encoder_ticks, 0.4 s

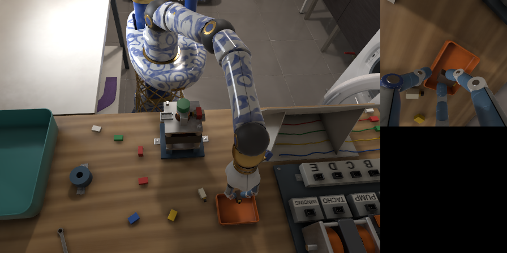R joints -28 65 -54 47 52 74 -1, 724 108 74, 18 4 -98, 97 -15 18, 23, tips 0 -31 147, 14 4 149, -13 3 149. Torso joints 446. Camera 891 -121 789, -50 17 -85, 24 97 6
1733,2790,1430,2580,2641,2893,2034,23,0,-31,147,14,4,149,-13,3,149,446

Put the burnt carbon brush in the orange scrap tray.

1717,2782,1436,2632,2669,2836,2080,9,0,-32,147,2,1,144,-1,2,145,446
